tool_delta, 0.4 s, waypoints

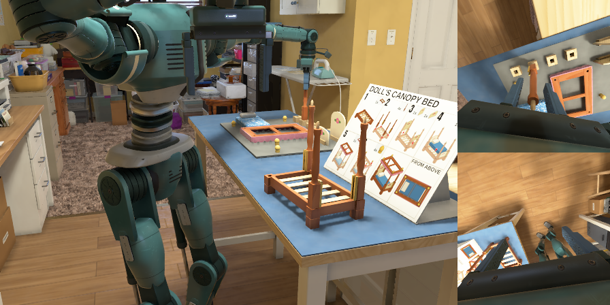R -2 101 679, 0 100 0, -98 0 -22, 110. L 335 278 1827, 0 100 0, -27 0 -96, 42. Base. Camera 462, 0 30 95, 100 1 0

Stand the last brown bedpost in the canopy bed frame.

R500500500 L500500505500500500460
